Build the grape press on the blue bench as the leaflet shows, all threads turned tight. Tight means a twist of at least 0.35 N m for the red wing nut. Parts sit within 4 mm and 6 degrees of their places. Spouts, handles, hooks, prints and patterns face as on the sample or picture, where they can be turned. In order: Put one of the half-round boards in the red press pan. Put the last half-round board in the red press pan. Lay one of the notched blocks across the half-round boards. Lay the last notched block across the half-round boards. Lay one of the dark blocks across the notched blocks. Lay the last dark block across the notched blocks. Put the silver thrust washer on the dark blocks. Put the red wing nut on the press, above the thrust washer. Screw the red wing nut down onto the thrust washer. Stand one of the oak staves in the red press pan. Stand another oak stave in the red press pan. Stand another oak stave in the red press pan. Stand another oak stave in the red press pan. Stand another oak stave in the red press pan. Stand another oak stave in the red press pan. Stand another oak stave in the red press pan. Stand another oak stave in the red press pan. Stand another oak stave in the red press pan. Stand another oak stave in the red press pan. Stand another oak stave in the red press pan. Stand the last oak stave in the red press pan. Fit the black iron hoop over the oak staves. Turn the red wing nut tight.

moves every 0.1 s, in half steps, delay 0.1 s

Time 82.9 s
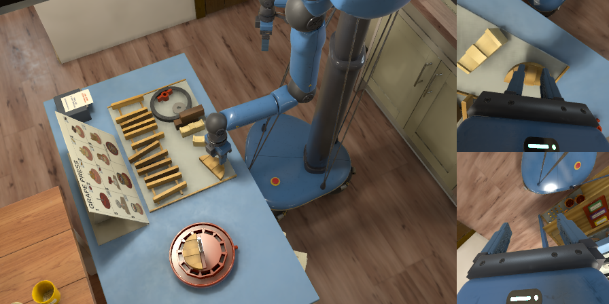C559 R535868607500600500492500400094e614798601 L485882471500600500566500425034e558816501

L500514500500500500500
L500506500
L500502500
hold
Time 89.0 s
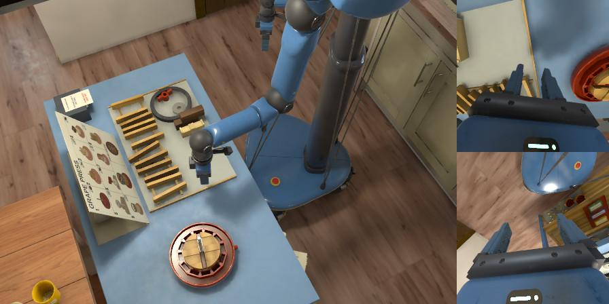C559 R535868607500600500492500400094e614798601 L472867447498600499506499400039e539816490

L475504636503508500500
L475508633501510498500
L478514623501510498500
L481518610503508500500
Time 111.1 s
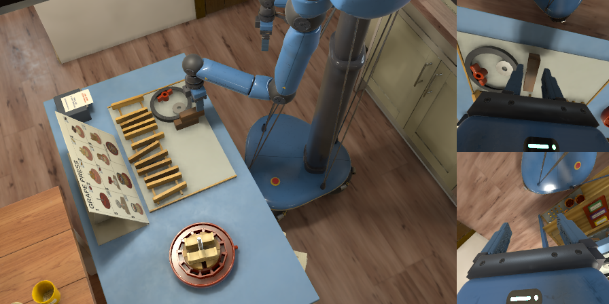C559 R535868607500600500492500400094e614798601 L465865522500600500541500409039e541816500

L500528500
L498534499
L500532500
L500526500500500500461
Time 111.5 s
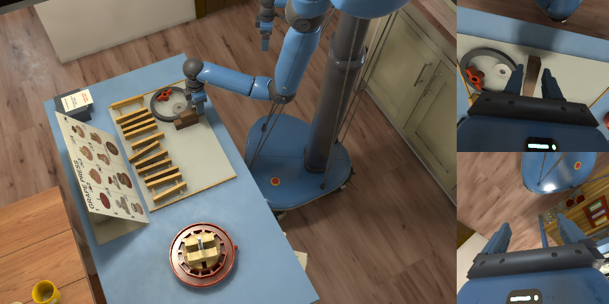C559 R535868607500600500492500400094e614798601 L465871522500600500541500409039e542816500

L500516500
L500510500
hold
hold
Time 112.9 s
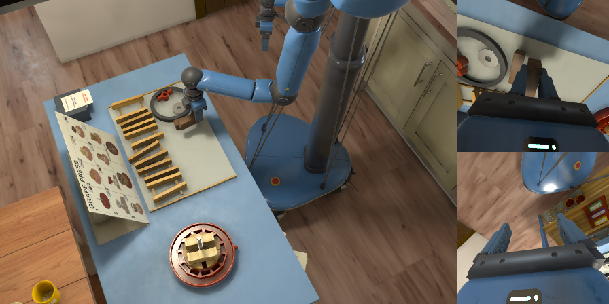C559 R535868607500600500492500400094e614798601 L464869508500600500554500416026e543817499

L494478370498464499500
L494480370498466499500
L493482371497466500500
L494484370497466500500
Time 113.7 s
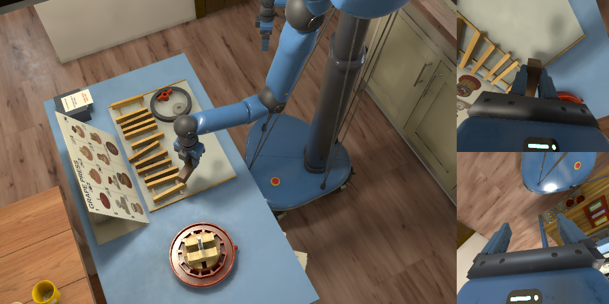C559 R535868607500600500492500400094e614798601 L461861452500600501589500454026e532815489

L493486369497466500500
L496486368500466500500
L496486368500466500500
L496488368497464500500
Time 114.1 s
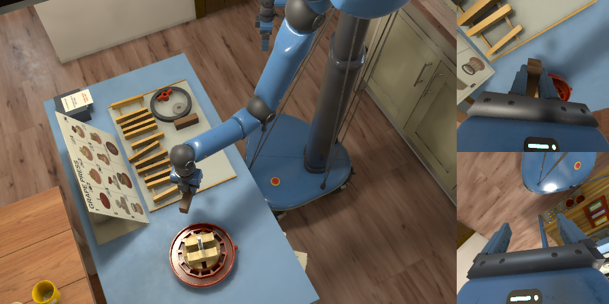C559 R535868607500600500492500400094e614798601 L460858423500600501598500478026e522810476

L497488370497462500500
L498490384497464500500
L500492401497468500500
L501494425499474502500
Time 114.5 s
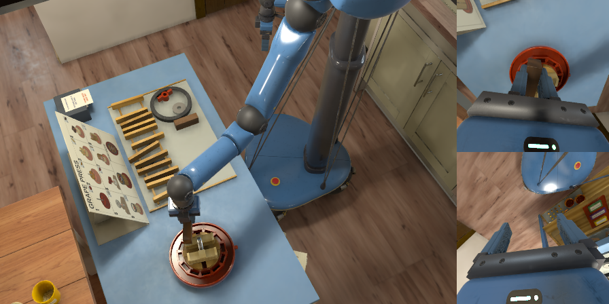C559 R535868607500600500492500400094e614798601 L460856396500600500600500505026e514799458

L502496447499480502500
L504498467500486500500
L505500478498490499500
L503500487
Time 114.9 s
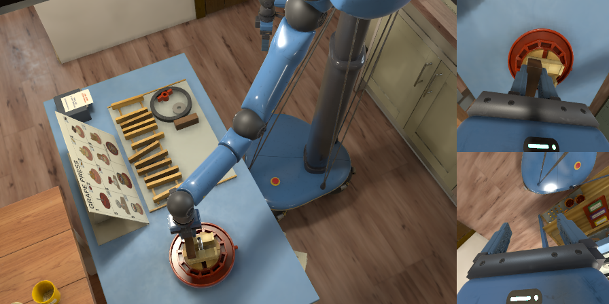C559 R535868607500600500492500400094e614798601 L461856386500600500598500519026e511792449

L502500494
hold
hold
hold
L502504501
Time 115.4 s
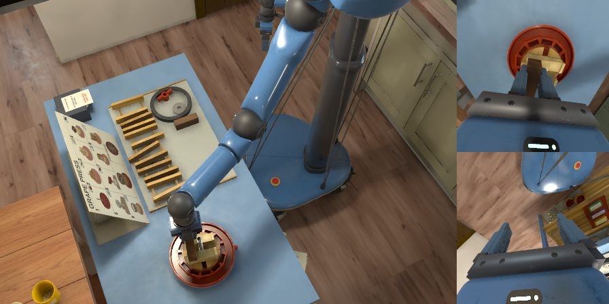C559 R535868607500600500492500400094e614798601 L461856384500600499598500520026e510791448

L504512501
L506520502
L506522502
L504518501
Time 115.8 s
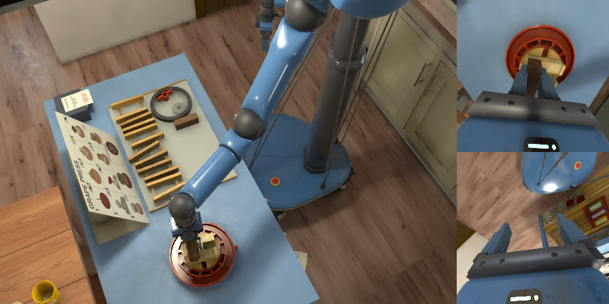C559 R535868607500600500492500400094e614798601 L462859385500600499598500520026e511791448

L503512500
L500506500
hold
hold
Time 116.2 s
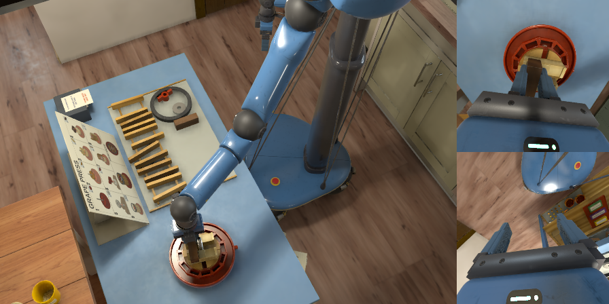C559 R535868607500600500492500400094e614798601 L462862385500600499598500520026e511791448

L500500500502498501510
L500500500502498501508
L500500500500500500500
hold
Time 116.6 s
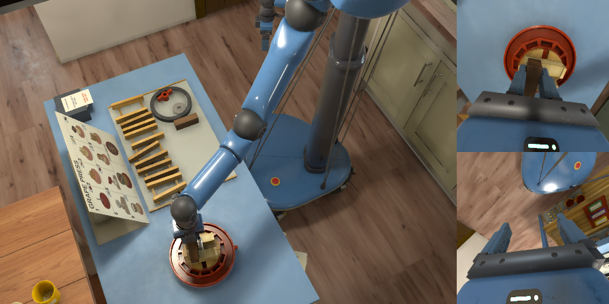C559 R535868607500600500492500400094e614798601 L462862385500600500598500521036e511791447

L500498500
L502490501
L500480503
L501458508500502500500
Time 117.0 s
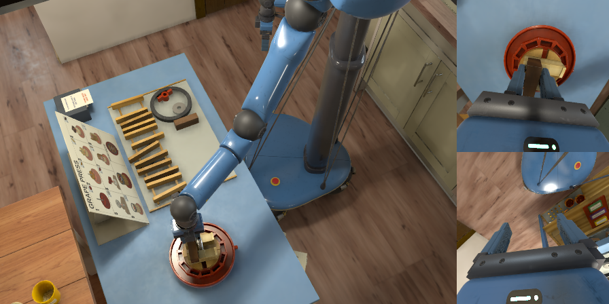C559 R535868607500600500492500400094e614798601 L462860385500600500598500521034e511791448

L499436523500506500505
L498434561500520500500
L498446602500532500500
L497470628501538498500
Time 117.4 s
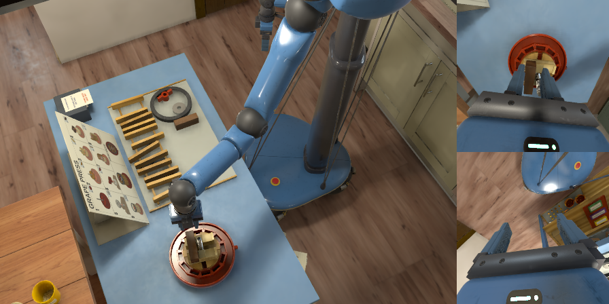C559 R535868607500600500492500400094e614798601 L462848394500600499599500510035e513796453

L495492637501540498500
L495508637501538498500
L496516638501536498500
L496522635503536500500
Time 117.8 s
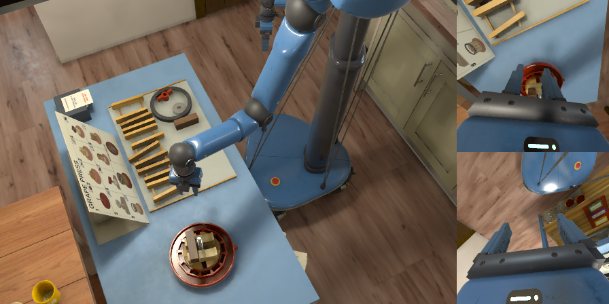C559 R535868607500600500492500400094e614798601 L461846423500600499598500482039e520807471

L496526635503536500500
L496528635501534498500
L496532635500534500500
L495534634502534501500
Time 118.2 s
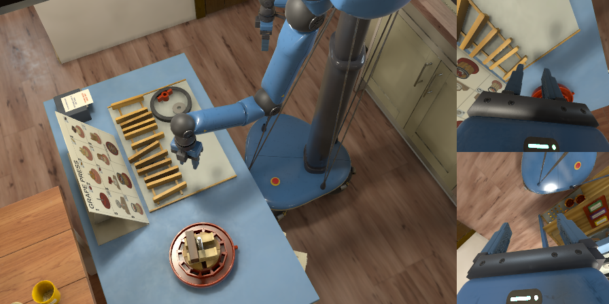C559 R535868607500600500492500400094e614798601 L460852453500600499590499457039e528813486

L496534632503534500500
L496536632503536500500
L494538631502536501500
L496542632502538501500
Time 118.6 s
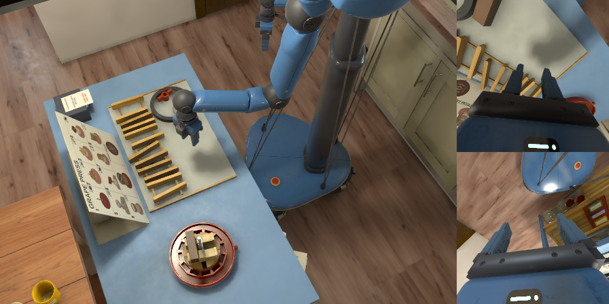C559 R535868607500600500492500400094e614798601 L460860481500600500576500435039e536816495

L496542630500538500500
L498542618501536498500
L498538602503534500500
L497532578502530501500
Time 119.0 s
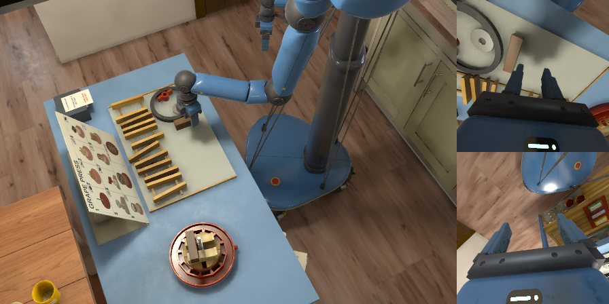C559 R535868607500600500492500400094e614798601 L459868508500600499556499417039e538816499

L496526554502524501500
L499520533503516500500
L499516520503510500500
L499512510
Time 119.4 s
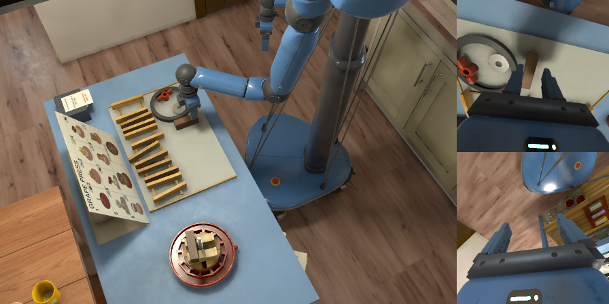C559 R535868607500600500492500400094e614798601 L459874518500600500542500409039e537816501

L499506504
L500502500
hold
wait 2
L500508500500502500500
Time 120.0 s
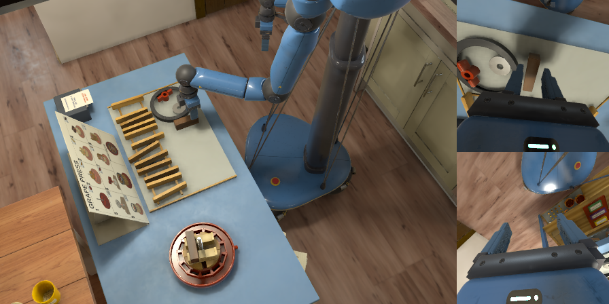C559 R535868607500600500492500400094e614798601 L458875519500600500541500409039e536816501

L500516500
L500526500500502500500
L500534500
L500532500500502500500
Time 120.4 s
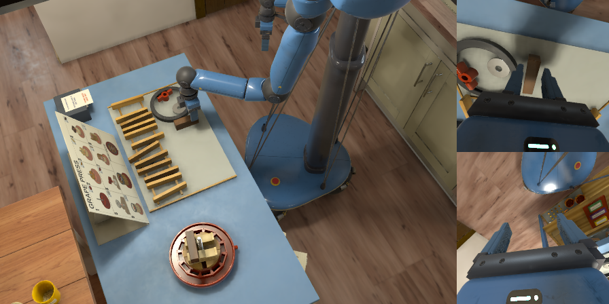C559 R535868607500600500492500400094e614798601 L459878519500600500540500408039e536816501

L500526500500502500461
L500518500
L500510500
L501504498
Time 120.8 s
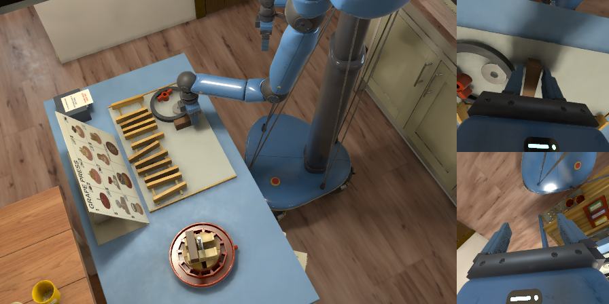C559 R535868607500600500492500400094e614798601 L458884519500600500539500408039e536816501

hold
hold
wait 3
L500496500
L501488496
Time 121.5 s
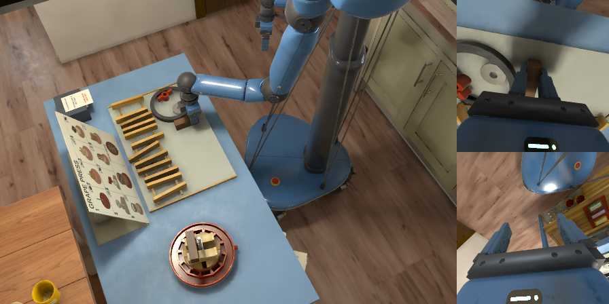C559 R535868607500600500492500400094e614798601 L459885519500600500539500408026e536816501

L503476481499494502500
L506466458499488502500
L513460425500472500500
L519458396500458500500
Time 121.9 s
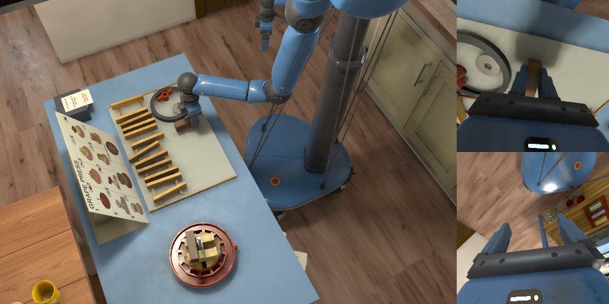C559 R535868607500600500492500400094e614798601 L460879512499600500545500411026e538816500

L522460383500452500500
L523464379498450499500
L521466379498450499500
L521468379498452499500
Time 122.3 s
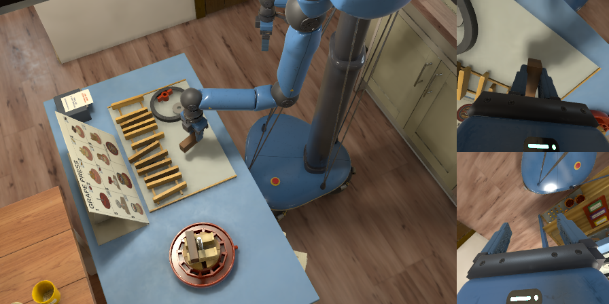C559 R535868607500600500492500400094e614798601 L464871487500600501574501433026e544817497

L520470376498454499500
L520470373498454499500
L520472373498456499500
L520472373497458500500
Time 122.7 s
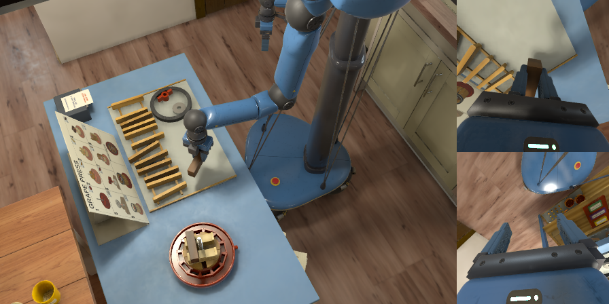C559 R535868607500600500492500400094e614798601 L469864460500600501593500462026e541816494

L520472373497458500500
L520474373498458499500
L519476372498460499500
L517478371498462499500
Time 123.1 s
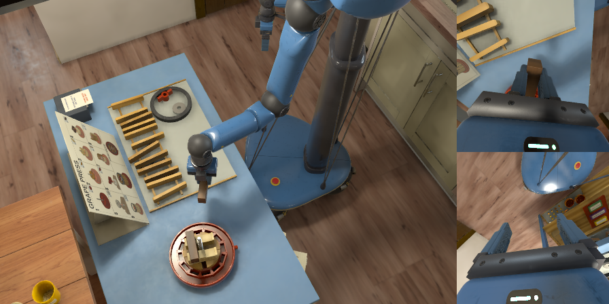C559 R535868607500600500492500400094e614798601 L473859433500600501600500493026e534815485

L517480371500466500500
L516480372500470500500
L512484383497480500500
L507492399497490500500
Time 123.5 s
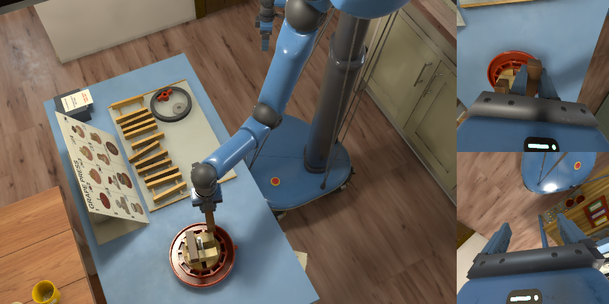C559 R535868607500600500492500400094e614798601 L477855405500600501598500517026e526809469

L502500423
L498502446
L494506469
L494508482
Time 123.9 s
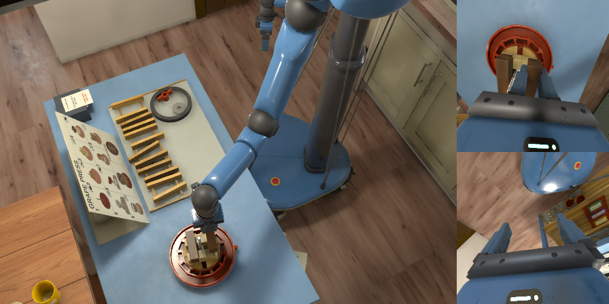C559 R535868607500600500492500400094e614798601 L477855390500600501598500520026e522802456

L493506489
L497504495
hold
hold
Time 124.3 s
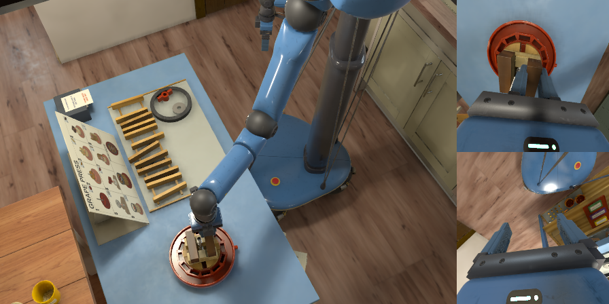C559 R535868607500600500492500400094e614798601 L476856388500600500598500520026e521800454

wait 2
L497504500
L496512499500498500500
L493518499
L493522499
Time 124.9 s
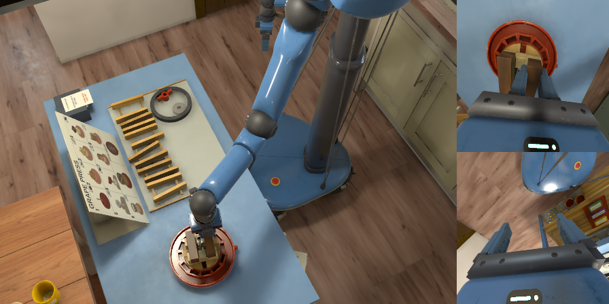C559 R535868607500600500492500400094e614798601 L476858388500600500598500521026e521800454

L496518499
L500512500
L500506500
hold
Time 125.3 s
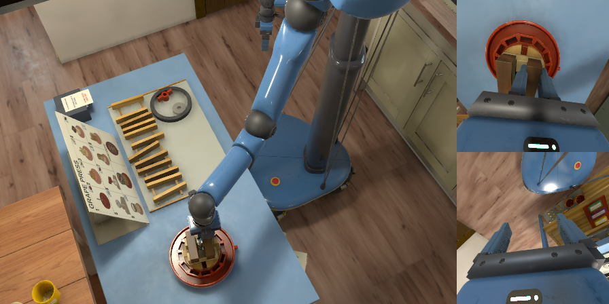C559 R535868607500600500492500400094e614798601 L475862388500600500598500521026e520800454

hold
L500500500500500500510
L500500500500500500508
hold
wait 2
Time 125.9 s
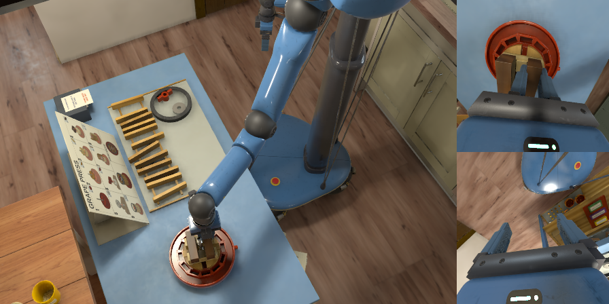C559 R535868607500600500492500400094e614798601 L475862388500600500598500521032e520799453

hold
L500494500
L500486500
L500468503
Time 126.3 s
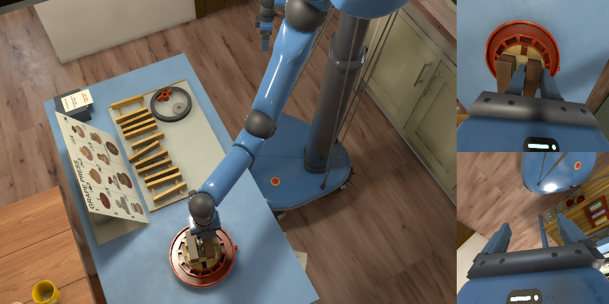C559 R535868607500600500492500400094e614798601 L475862387500600500598500521034e520800453

L499440507
L494420526499506502533
L485414561496516502500
L478432594495528503500
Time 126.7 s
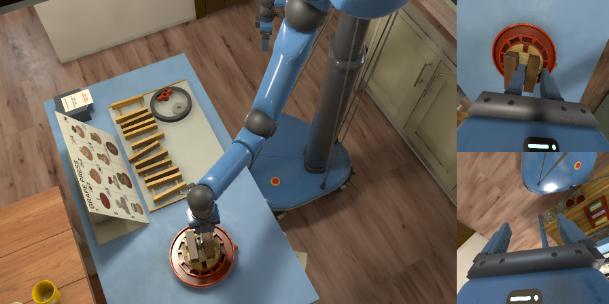C559 R535868607500600500492500400094e614798601 L474850390499600499598501519034e520801455

L473462616493540505500
L470490626491550505500
L470506629489554507500
L470516629492554506500
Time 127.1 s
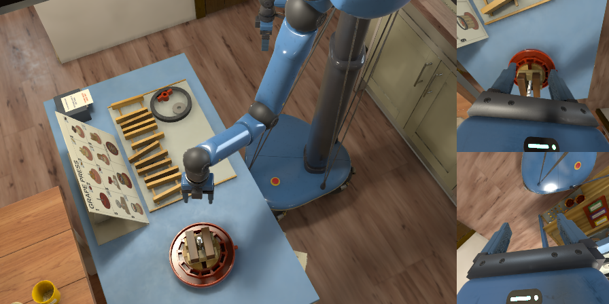C559 R535868607500600500492500400094e614798601 L469840413495600494599505491067e524809471

L469522628492552506500
L469526628495552506500
L470530626495554506500
L470534626496554505500
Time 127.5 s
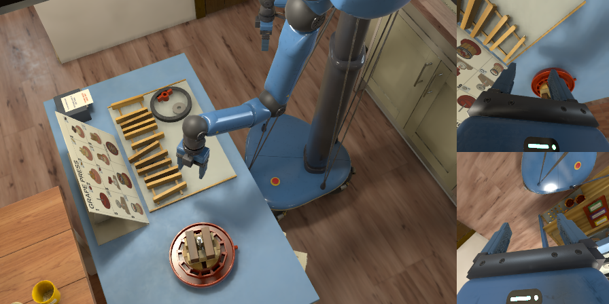C559 R535868607500600500492500400094e614798601 L462844441487599491588507453067e533814487

L470538629496554502500
L471538627496554502500
L473540626499554502500
L473542626498554499500
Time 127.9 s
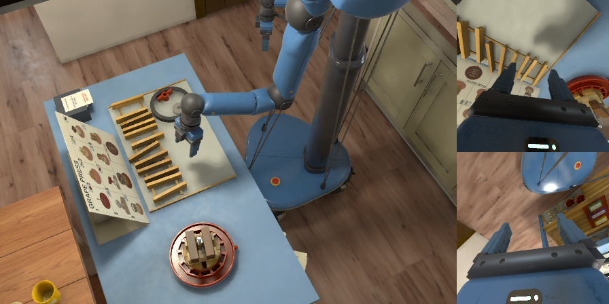C559 R535868607500600500492500400094e614798601 L456852468482598493562506422067e540816495

L474544624498556496500
L474544624498556496500
L474546624498558493500
L477548621496560492500
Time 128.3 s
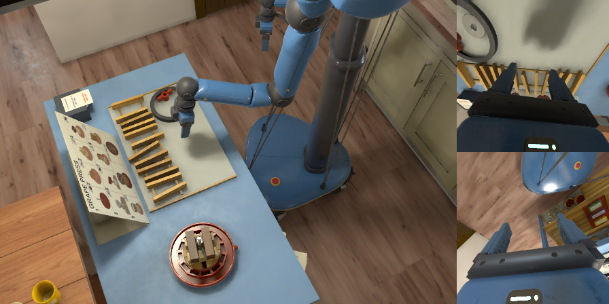C559 R535868607500600500492500400094e614798601 L450861495482598499525503403067e540816498

L476548618496562489500
L479548613496562489500
L482544600496560489500
L486538579496554489500
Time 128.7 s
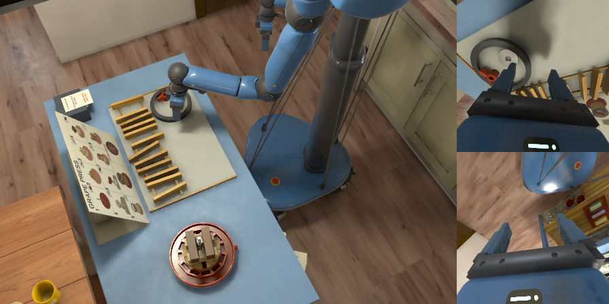C559 R535868607500600500492500400094e614798601 L445871521490600501480500402067e529814502

L488530558496544489500
L493524539496532492500
L496518523500520494500
L501512511500512497500
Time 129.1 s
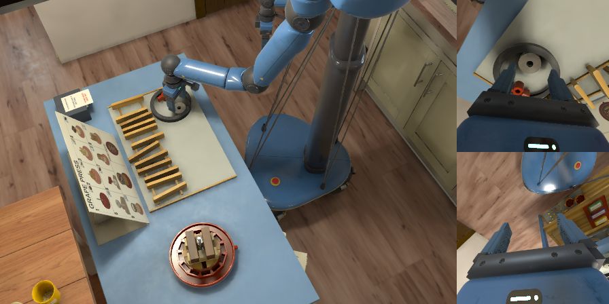C559 R535868607500600500492500400094e614798601 L443878534499600500449499414067e519811508

L500508503
L500504500
hold
hold
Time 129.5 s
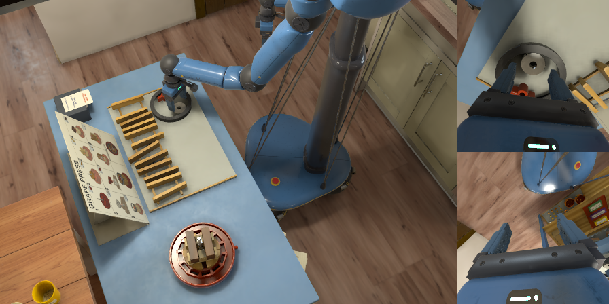C559 R535868607500600500492500400094e614798601 L443880536500600500444500417067e517810509

L500512500
L501524498
L501532498
L500534500500500500460
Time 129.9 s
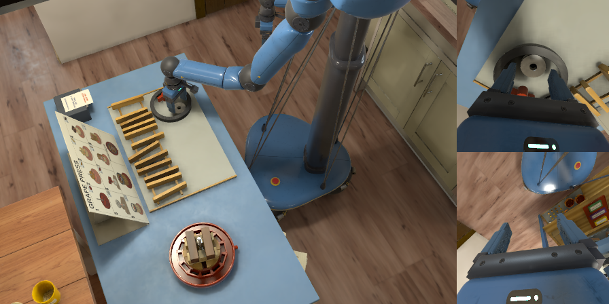C559 R535868607500600500492500400094e614798601 L443884536500600500444500417067e517810509

L500526500500500500460
L500516500500500500460
L500508500502500501460
L500504500502500501490
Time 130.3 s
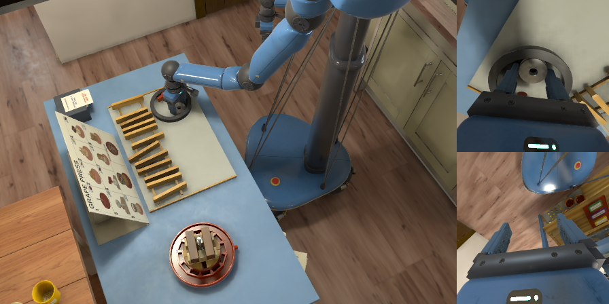C559 R535868607500600500492500400094e614798601 L443889536500600500444500417055e516809510

L500504500500500500490
L500504500500500500490
hold
hold
hold
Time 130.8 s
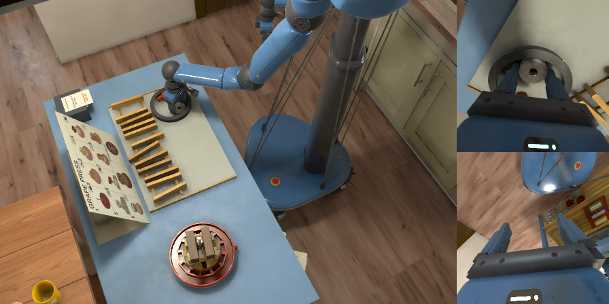C559 R535868607500600500492500400094e614798601 L443889536499600500444500417055e516809510

hold
L501496498
L501484498
L500454497
L502424488
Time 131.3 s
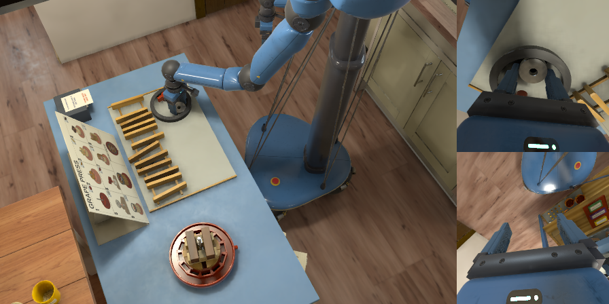C559 R535868607500600500492500400094e614798601 L443886536500600500444500417055e517810510

L508402462500496500500
L514394436500490503500
L518408410502484507500
L519426390502478510500
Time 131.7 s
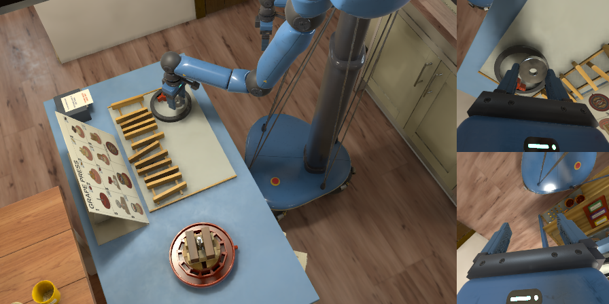C559 R535868607500600500492500400094e614798601 L445865526497600501448499414055e522812506

L521442379501474508500
L520454373499472510500
L521462369498472512500
L523466367497472510500
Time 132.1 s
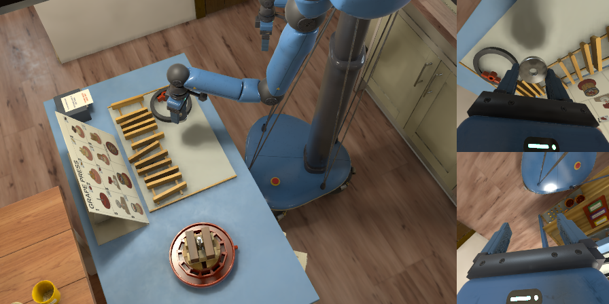C559 R535868607500600500492500400094e614798601 L449853499489599501466497406055e532815499

L524470366495470509500
L524476366496470507500
L525478364495470506500
L524480363496468505500
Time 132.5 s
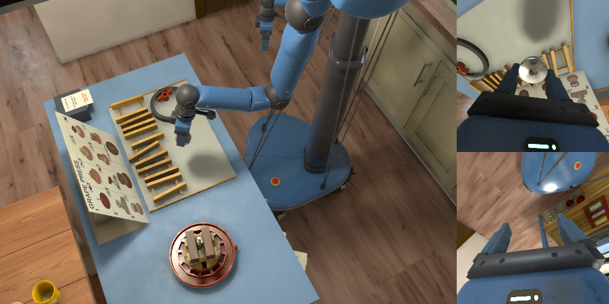C559 R535868607500600500492500400094e614798601 L454847470483598496487494401055e537816494

L524482363496468502500
L524484363497468500500
L525486362498468499500
L526488363500468497500
